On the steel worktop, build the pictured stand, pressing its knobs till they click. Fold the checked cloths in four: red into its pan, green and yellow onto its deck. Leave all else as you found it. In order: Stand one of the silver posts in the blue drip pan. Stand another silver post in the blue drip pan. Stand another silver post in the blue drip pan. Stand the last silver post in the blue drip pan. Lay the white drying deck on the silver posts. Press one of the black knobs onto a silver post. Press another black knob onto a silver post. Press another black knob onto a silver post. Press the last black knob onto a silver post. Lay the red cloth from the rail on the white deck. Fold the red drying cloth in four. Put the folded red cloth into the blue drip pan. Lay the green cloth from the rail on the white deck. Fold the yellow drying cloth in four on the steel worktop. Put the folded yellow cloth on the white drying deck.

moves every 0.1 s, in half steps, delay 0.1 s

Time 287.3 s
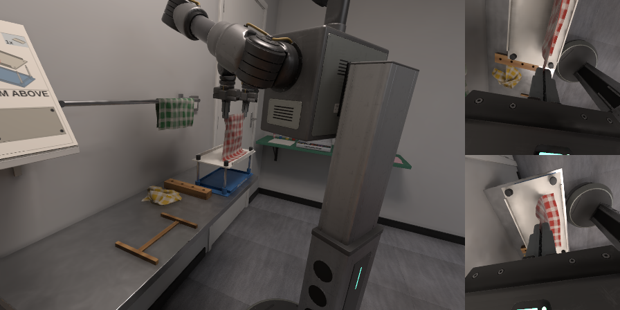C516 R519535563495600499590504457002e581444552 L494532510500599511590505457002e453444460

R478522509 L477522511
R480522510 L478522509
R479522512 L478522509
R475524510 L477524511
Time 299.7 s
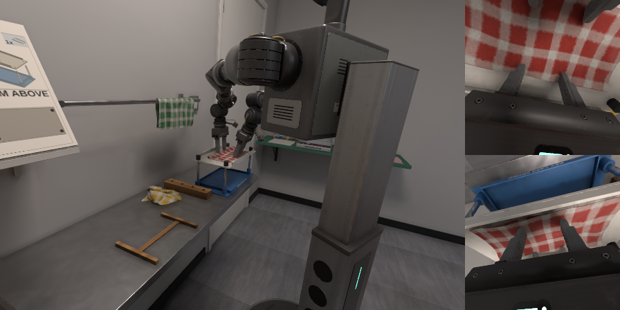C516 R513580535470594515457501410060e577487559 L492581546511599494457500409060e489487490

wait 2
R500500500
R500502500 L501502498
R500504500499500502500 L501504498
R500506500 L501506498
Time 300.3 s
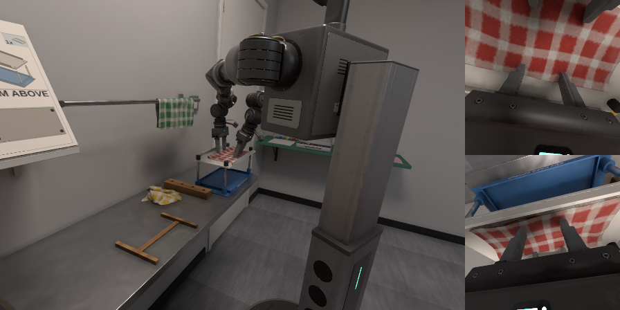C516 R513580535469594515457501409060e577487559 L492581546511599495457500409060e489487490

R500506500 L500506500
R500506500 L500506500
R500504500 L500506500
R500504500 L500504500
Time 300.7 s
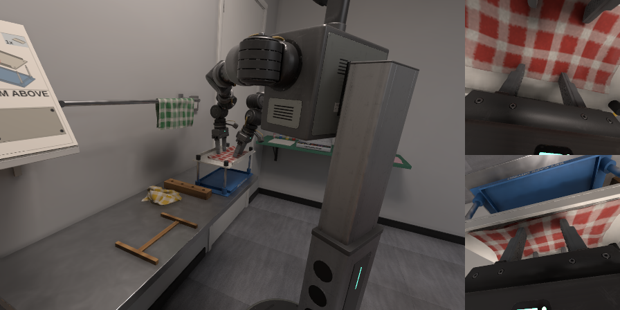C516 R513582535469594515457500410060e577488559 L492582546511599494458500409060e489488490

hold
hold
L500504500
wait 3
R500504500
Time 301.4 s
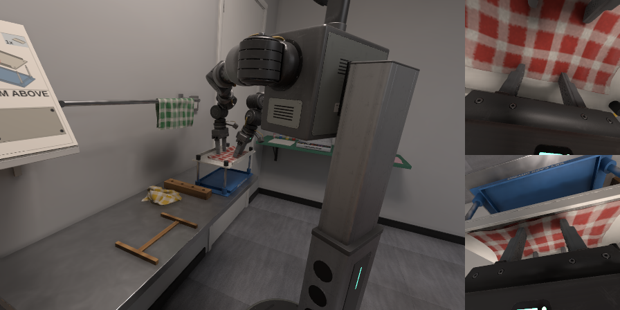C516 R513582535469594515457500410060e577488559 L492582546511599495458500409060e489488490

R500506500
hold
R500506500
hold
hold
R500506500498500499494 L500504500500500500494
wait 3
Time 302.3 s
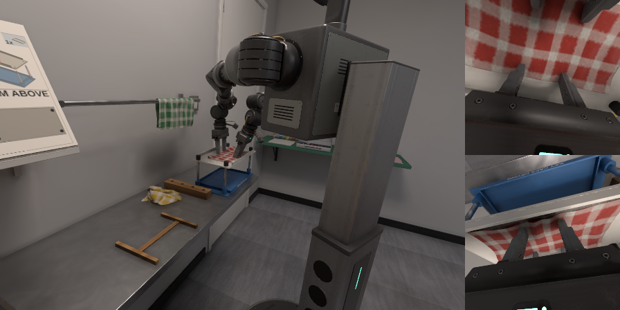C516 R513582535469594514457500410054e578488559 L492583546511599495457500409057e489488490

hold
hold
R499506502500500500494 L500504500500500500494
hold
hold
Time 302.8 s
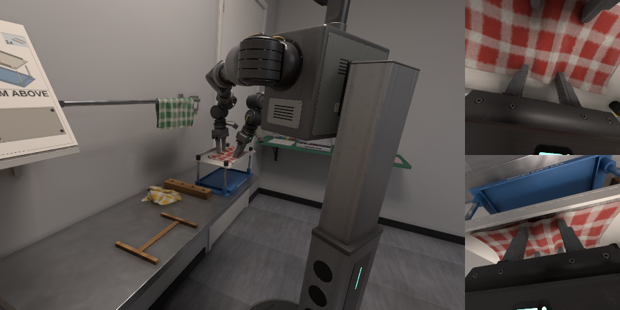C516 R513582535469594515457500410054e578488559 L492583546511599495457500409048e489488490

R502506501
hold
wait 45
R500506500498500499494 L500504500498500499494
hold
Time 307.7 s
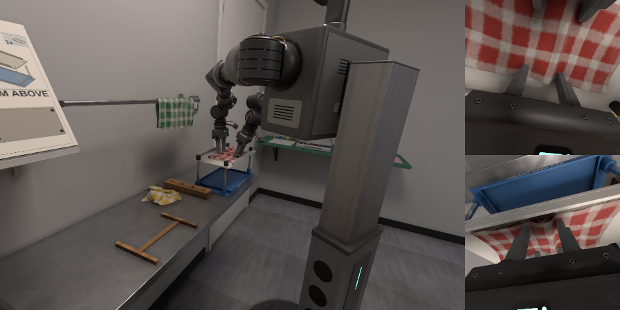C516 R513582535468594515457500410048e578489559 L492583546511599495457500409048e489488490

R500506500498500499494
L500504500500500500500
hold
hold
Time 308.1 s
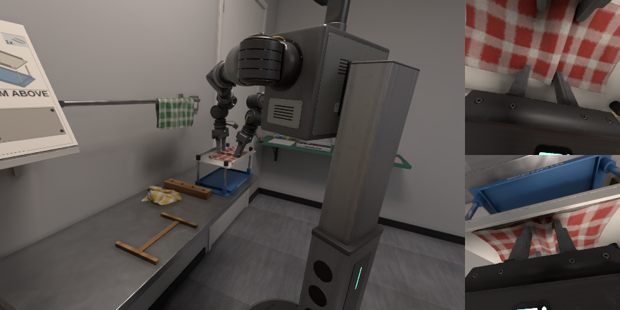C516 R513582535468594514457499410040e578489559 L492583546511599495457500409042e489488490

hold
hold
R502506501500500500503
hold
hold
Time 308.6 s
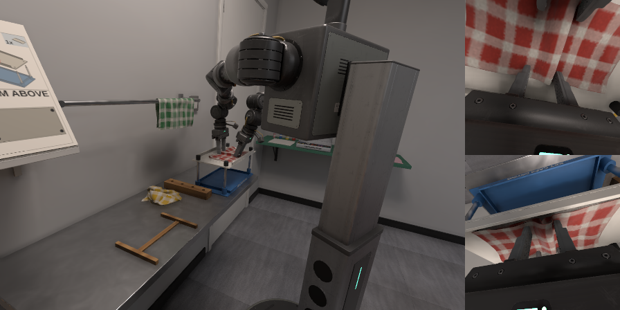C516 R513582535468594514457499410042e578489559 L492583546511599495457500409042e489488490

R499506502498500499497
hold
hold
hold
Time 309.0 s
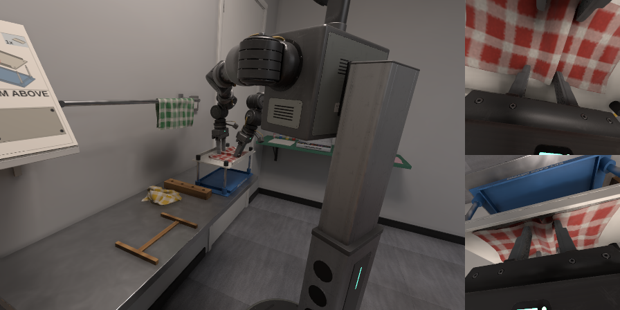C516 R513582535468594514457499410040e578489559 L492583546511599495458500409042e489488490

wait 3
R500506500500500500503
hold
hold
R502506501498500499497
hold
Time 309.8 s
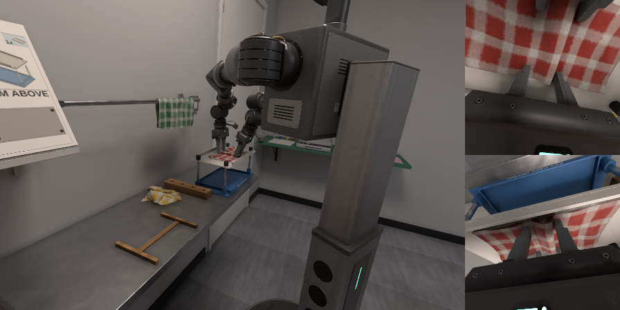C516 R513582535468594515457500410043e578489559 L492583546511599495457500409042e489488490

hold
hold
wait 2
R500506500501500498503
hold
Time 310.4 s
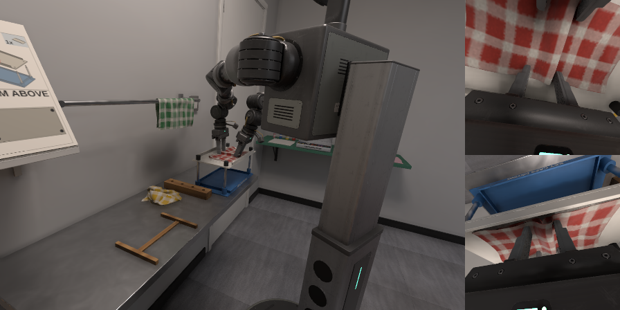C516 R513582535468594514457499410040e578489559 L492583546511599495457500409042e489488490

hold
R499506502498500499497
hold
hold
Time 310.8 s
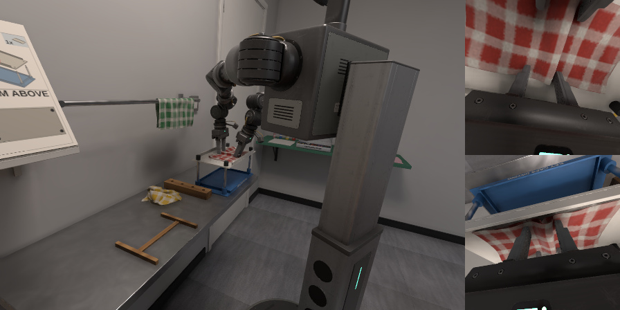C516 R513582535469594515457500410043e577489559 L492583546511599495457500409042e489488490

R501506503500500500500
hold
R500506500
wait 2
R500506500500500500503
hold
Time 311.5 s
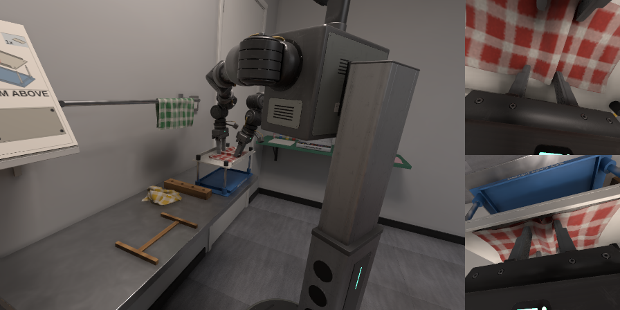C516 R513582535469594515457500410040e578489559 L492583546511599495457500409042e489488490

hold
R501506503498500499497
hold
hold
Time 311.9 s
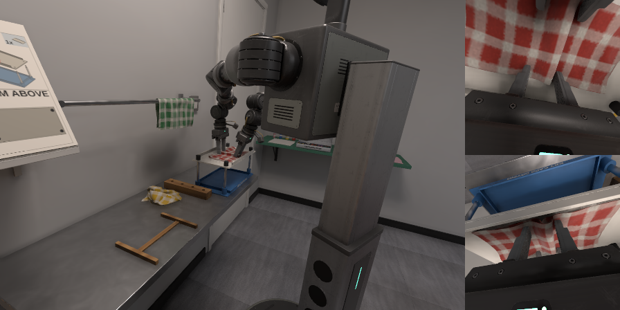C516 R513582535468594515457500410042e578489559 L492583546511599495457500409042e489488490

R500506500
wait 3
R500506500500500500503
hold
R500506500500500500494 L500504500500500500494
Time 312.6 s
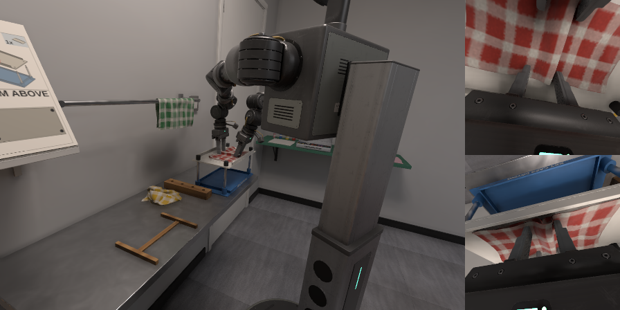C516 R513582535468594515457500410040e578489559 L492583546511599495457500409042e489488490

R499506502498500499494
R501506503498500499494 L500504500500500500494
hold
hold
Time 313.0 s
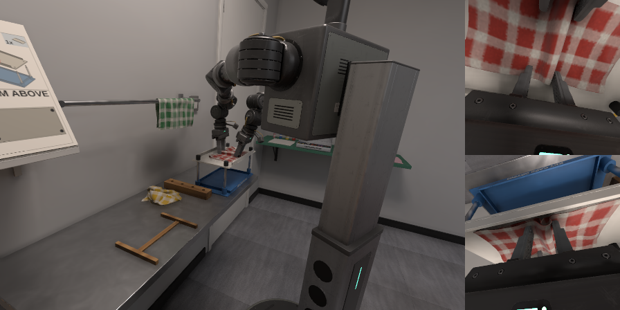C516 R513582535468594514457499410036e578489559 L492583546511599495457500410035e489488490

R500506500
hold
hold
R500506500500500500494 L500504500498500499494
hold
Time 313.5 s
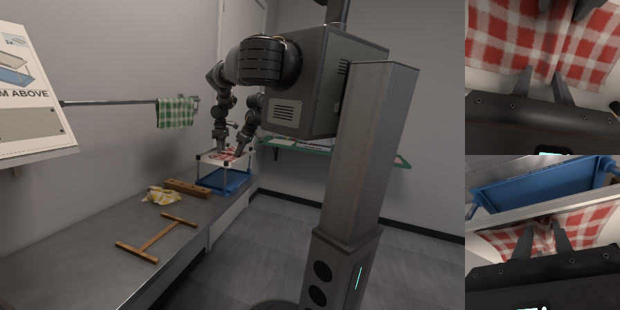C516 R513582535468594514457499410029e578489559 L492583546511599495457500410035e489488490

hold
hold
R500506500499500497494 L498504499500500500494
hold
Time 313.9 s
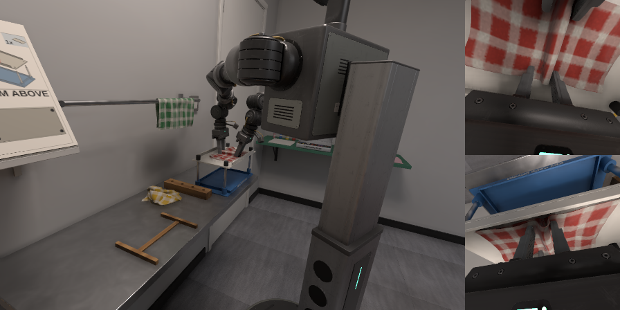C516 R513582535468594515457500410023e578489559 L492583546511599495457500410024e489488490

hold
hold
R502506501500500500494 L500504500500500500494
hold
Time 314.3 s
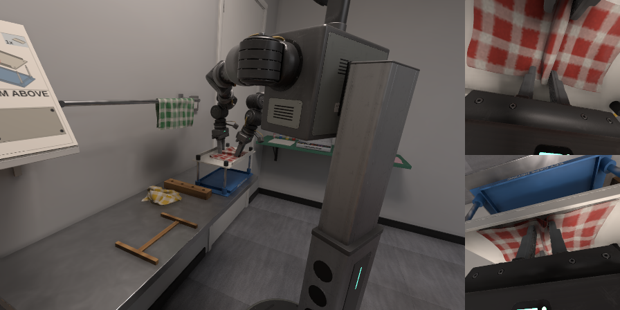C516 R513582535469594515457500410018e577489559 L492583546511599495457500410018e489488490

hold
hold
R499506502498500499494 L498504499498500499494
hold
L498504499500500500497
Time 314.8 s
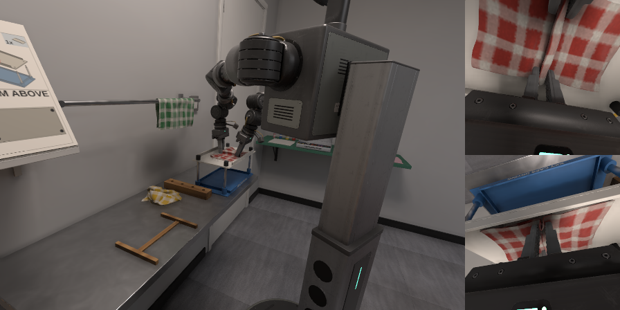C516 R513582535469594515457500410012e578489559 L492582546511599495457500410013e489488490

hold
R500506500
hold
R500506500500500500496 L500504500497500501497
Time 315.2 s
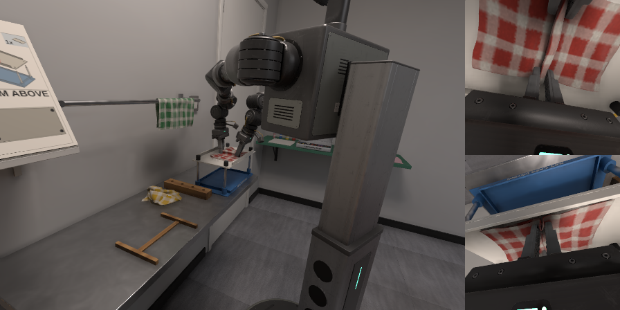C516 R513582535469594514457499410012e578489559 L492582546511599496457501410011e488488490

L500504500497500501497
L500506500500500500497
R502506501500500500497
L496504500500498500497
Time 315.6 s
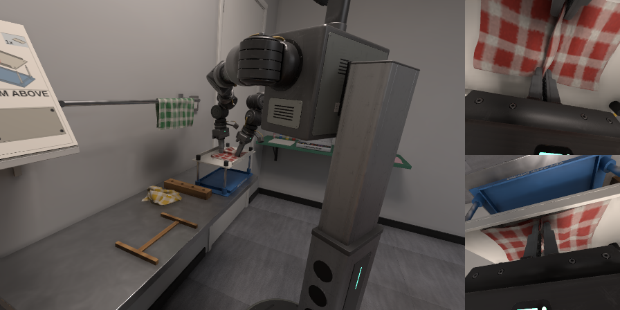C516 R513582535468594515457499410006e578489559 L493582546511599495457500410004e489488490

hold
hold
L497506501499500502504
R502506501499500497504
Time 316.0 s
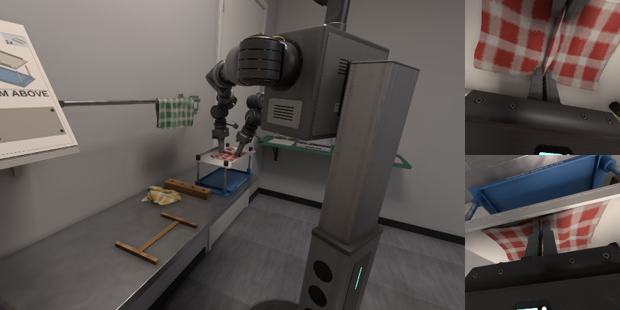C516 R513582535468594515457499410004e578489559 L492582546511599495458500409003e489488490

hold
L496506498500500500500
hold
hold
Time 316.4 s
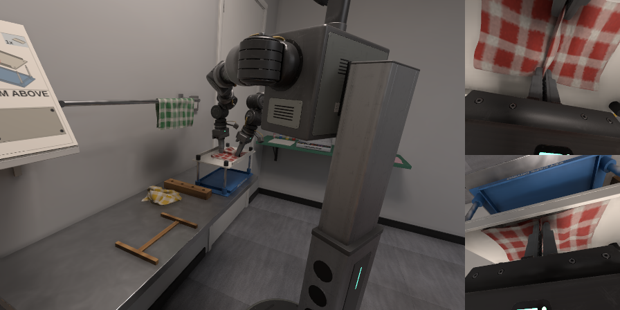C516 R513582535468594515457500410004e578489559 L493582546511599495457500410004e489488490

hold
R502502501 L497500501
R502498501 L497496501
R502488501 L497486501
R500478500 L497476501
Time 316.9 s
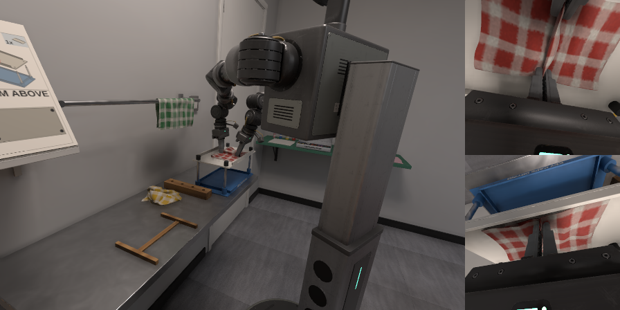C516 R513582535469594515457500410004e578489559 L492582546511599495457500410003e489488490

R501468498 L498466499
R502464496e498470504 L498462499
R503462499e499466502 L498460499
R503462499e502468501 L498462499
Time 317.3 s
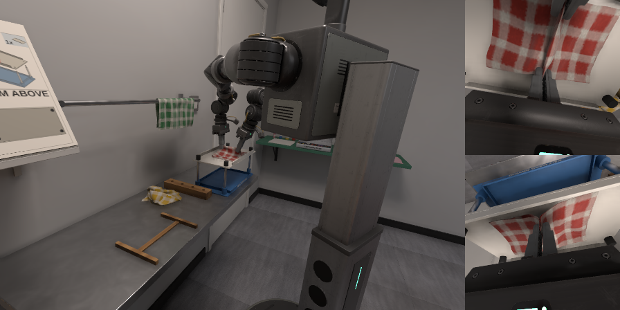C516 R513575535468594515457500410004e578485560 L493576546511599495457500410003e487483490

R502460501e504470502 L500460500
R503462499e502470501 L500462500
R504462497e504466500 L500460500
R504464497 L501462498
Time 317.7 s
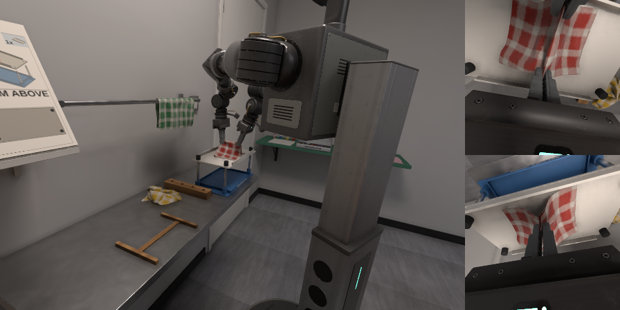C516 R513567535469594514457500410004e578478560 L493568546511599495457500410003e485477489

R504464497 L502462496
R503458499 L501458498
R504462497 L501460498
R506464496 L504462497
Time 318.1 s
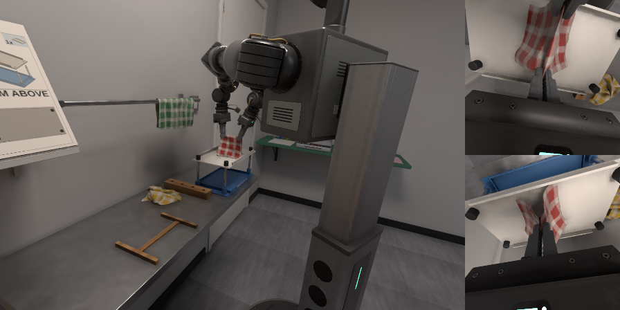C516 R514560535469594514457500410004e579472560 L493561545511599495457500410003e484472488

R506462496 L505460498
R506464496 L505462498
R506466496 L504464497
R506472496 L504470497e500472496
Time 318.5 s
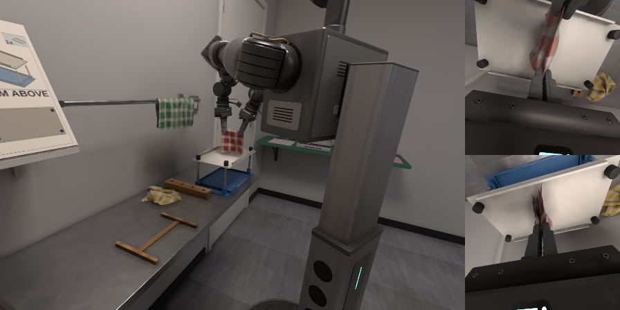C516 R515553534469594515457500410004e581467559 L494553545511599495457500410003e484467487

R504478497 L503478499
R503486499 L500486500
R503494499 L500494500
hold
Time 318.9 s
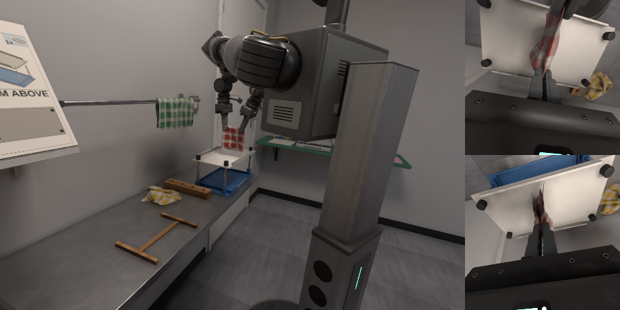C516 R515549534469594515457500410004e581463559 L495550545511599495457500410003e484463486

hold
hold
hold
hold
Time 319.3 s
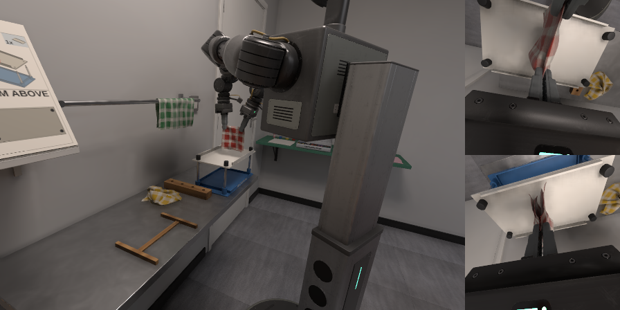C516 R515549534469594515457500410004e582463559 L495549545511599495457500410003e484463486

hold
hold
hold
hold
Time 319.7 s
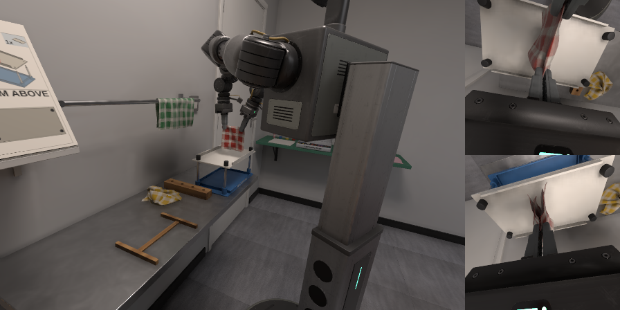C516 R515549534469594515457500410004e582463559 L495549545511599495457500410003e484463486

hold
hold
hold
hold
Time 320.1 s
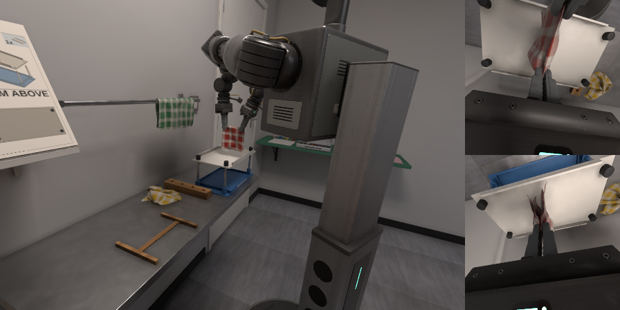C516 R515549534469594515457500410004e582463559 L495549545511599495457500410003e484463486

hold
hold
B499500500
B491500500
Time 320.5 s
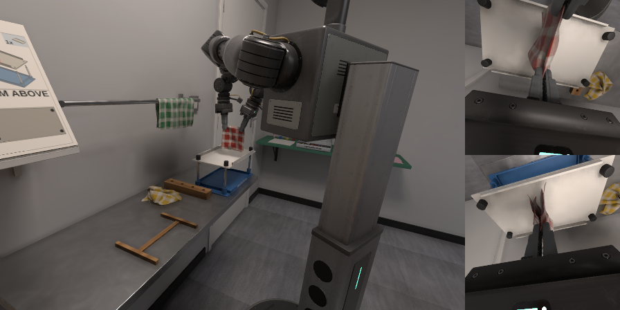C516 R515549534469594515457500410004e582463559 L495549545511599495457500410003e484463486

B478500500
B462500500
B450500500
B442500500
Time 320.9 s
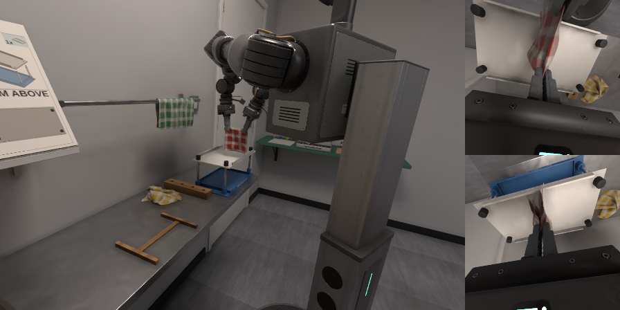C516 R520550527469594514457499410004e586463553 L500551538512599494457499410003e489463480

B439500500
B438500500
B444500500
B454500500
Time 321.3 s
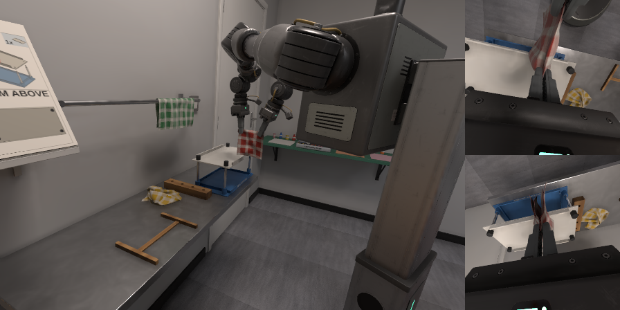C516 R537548504468594515457500410004e601463533 L517548514510599495457500410003e503462460

B468500500
B483500500
hold
hold
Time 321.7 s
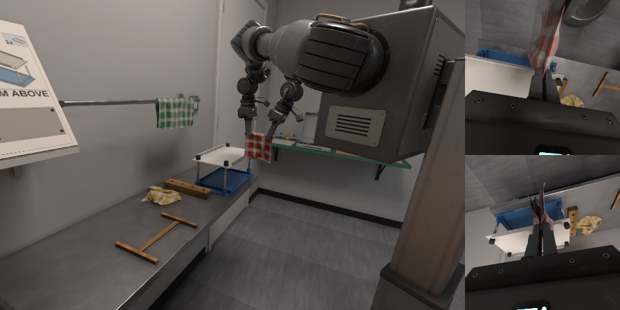C516 R543549495469594515457500410004e609463521 L523549506511599495457500410003e512463448

hold
L499502502
hold
hold
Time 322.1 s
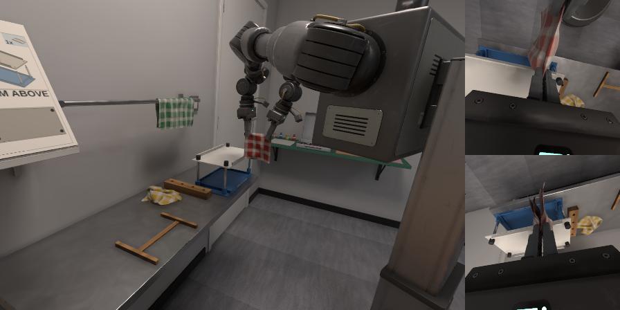C516 R543549496469594514457500410004e609463521 L522550507511599495457500410003e512463448

L501498498
hold
hold
hold
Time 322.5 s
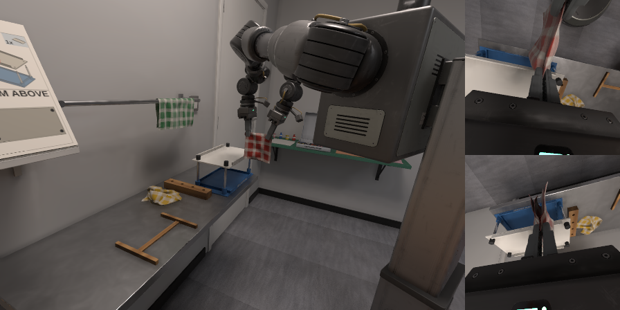C516 R543549496469594515457500410004e609463521 L523549506511599495457500410003e512463448

hold
hold
hold
R500500500
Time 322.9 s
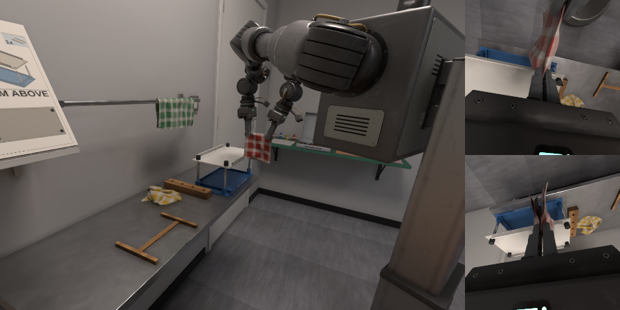C516 R543549496469594515457500410004e609463521 L523549506511599495457500410003e512463448

R499500502500498500500 L497500501500498500500
R501500503502496501500 L498500499501496498500
R503500504503490499500 L497498496502490496500
R504500506504484497500 L496498494504486497500
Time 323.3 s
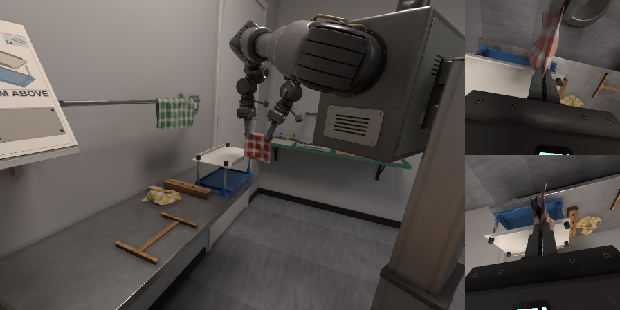C516 R543549496468594515459500409004e610463521 L523549506512599495459501409003e511463448

R504500511505480498500 L495500493504480495500
R502502514505476498500 L495500493505474494500
R503502517508472497500 L495500493506472492500
R503502517510470498500 L496500494508472493500
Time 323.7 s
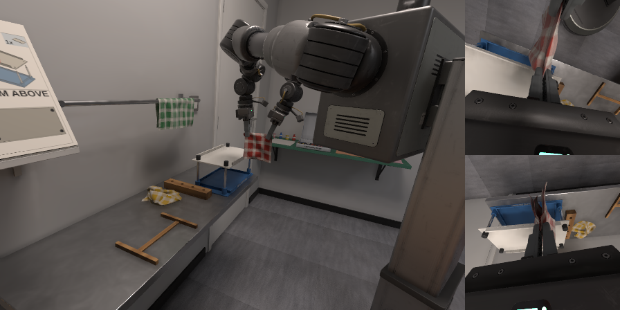C516 R543549498468594513472504404004e612464522 L522549505515599500473504404003e504463445

R503500517512470499500 L497500492511472492500
R501500516512472499500 L497500492511472492500
R500500518513472500500 L497500492512472493500
R500500518513472500500 L500500496512472493500
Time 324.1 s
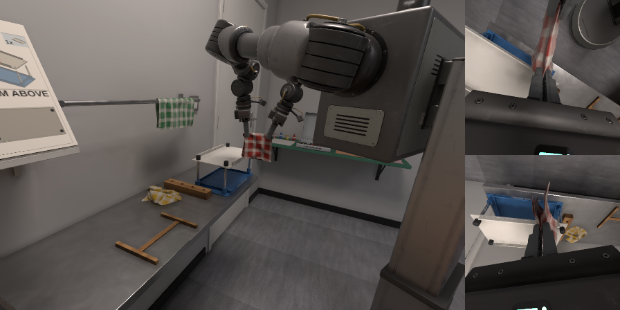C516 R544549502466593514492512401004e615464524 L521550504520598510492512401003e492465439

R500500518513472500500 L502500496514472494500
R500500518515472501500e513496504 L502500496514474494500
R500500518514472502500e515498505 L502498496515474496500
R500500518516472503500e519502507 L502500496515476496500
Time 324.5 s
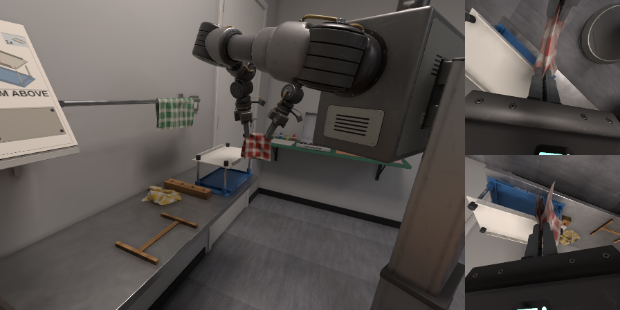C516 R544550506463591516511521403004e618465525 L521550503521595523511521403003e483469433

R500500518515474505500e521506508 L504500497517476497500
R500502518515474505500 L504500497519476498500
R498500519517474506500 L503500499519476498500
R498502517517474506500 L505502498521478499500
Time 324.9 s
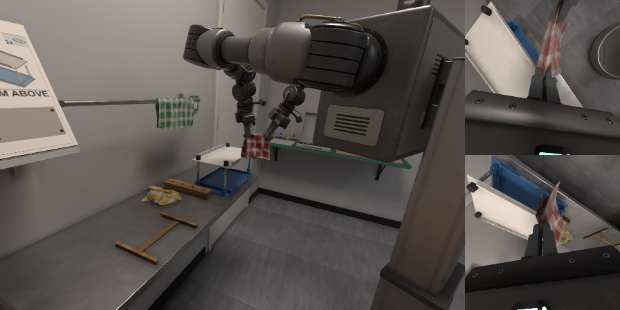C516 R543550509457588518527531409004e622465526 L522550502517591537527532409003e477472428

R498500517518476509500 L504500500520478501500
R498500517518476509500 L504500500521480503500
R498500517518478509500 L506500501521480503500
R498500519517478510500 L506502501522480504500
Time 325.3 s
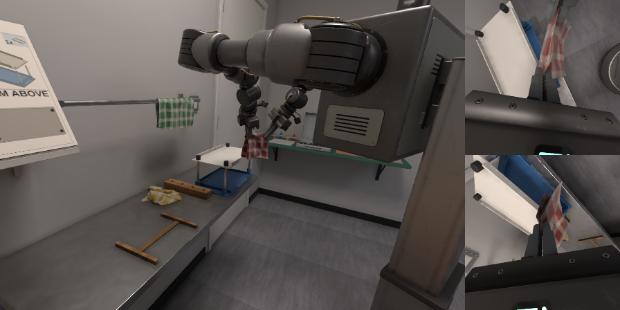C516 R543550512449584520540544420004e627468528 L523550503510585551539544419003e474475425

R498500517517478510500 L506502501520482505500e504510506
R499500515514480511500 L505502503518484504500
R501502512514484509500 L505500503515488505500
R500500509510490507500 L504500500512492503500
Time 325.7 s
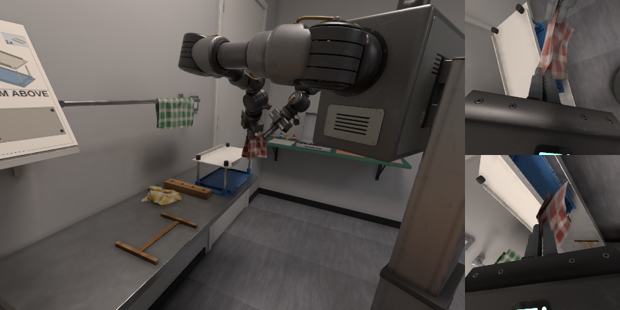C516 R542550516440578521547555431004e634472530 L524550503501578563547555431003e474477426

R500500504505494504500 L500498500505494503500
hold
L498500499
hold
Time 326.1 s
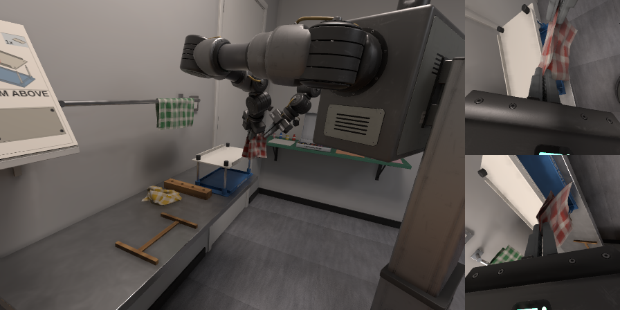C516 R542550516437575521548558435004e637475531 L524550503498575566549558435003e475478427

hold
hold
R500502500e496496498 L501502498e500500500
R500512500e496506498 L501512498e500510500
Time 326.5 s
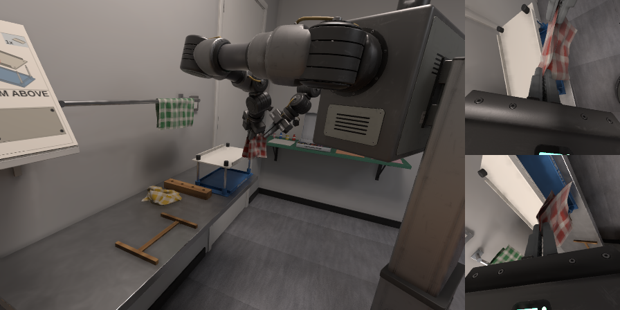C516 R542550516437575521548558434004e637475531 L524550503498576566549558435003e475478427

R500526500e496522498 L500526500e500524500
R500540500e498540499 L498538499e498538499
R500550500e498550499 L498550499e498548499
R500560500e500558500 L500560500e498558499
